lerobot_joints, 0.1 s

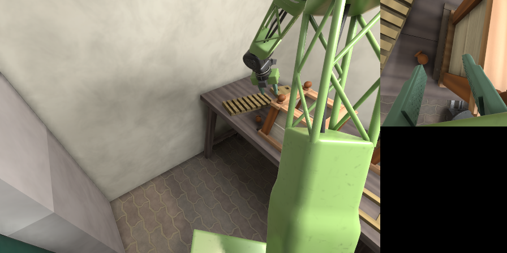R joints -5 29 113 -54 39 68, 806 -59 222, 23 -49 -84, -38 -84 38, 51. Torso joints 560. Base. Camera 19 208 723, 69 12 -71, 17 -99 0
{"j1.pos": -4.8, "j2.pos": 29.0, "j3.pos": 113.3, "j4.pos": -53.8, "j5.pos": 38.5, "j6.pos": 67.6, "grip.pos": 49, "t1.pos": 560.4, "forward.pos": 0.0, "left.pos": 0.0, "turn_left.pos": 0.0}

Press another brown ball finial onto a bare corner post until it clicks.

{"j1.pos": -2.7, "j2.pos": 31.8, "j3.pos": 112.4, "j4.pos": -44.3, "j5.pos": 33.7, "j6.pos": 52.7, "grip.pos": 49, "t1.pos": 560.3, "forward.pos": -0.1, "left.pos": 0.2, "turn_left.pos": 0.0}
